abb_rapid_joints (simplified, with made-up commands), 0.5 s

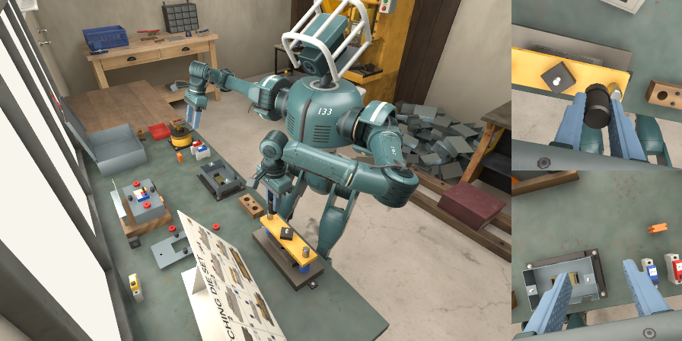R joints 103 100 -72 129 -85 102 45, 315 -422 258, 30 -8 -95, -27 -96 -1, 56. L joints 95 29 -81 102 -83 100 57, 431 85 198, 0 -1 -100, -28 -96 1, 24. Torso joints 400. Base. Camera 912 450 788, -59 -53 -61, -65 76 -3
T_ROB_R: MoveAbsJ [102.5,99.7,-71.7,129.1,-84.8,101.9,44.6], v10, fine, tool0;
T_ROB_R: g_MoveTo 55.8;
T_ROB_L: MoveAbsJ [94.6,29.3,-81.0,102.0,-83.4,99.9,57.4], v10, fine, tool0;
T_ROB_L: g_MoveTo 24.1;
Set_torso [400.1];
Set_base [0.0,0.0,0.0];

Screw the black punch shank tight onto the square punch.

T_ROB_L: MoveAbsJ [91.6,39.0,-81.6,105.7,-85.9,98.7,50.8], v150, fine, tool0;
T_ROB_L: g_MoveTo 0.1;
Set_base [-0.1,0.0,0.0];
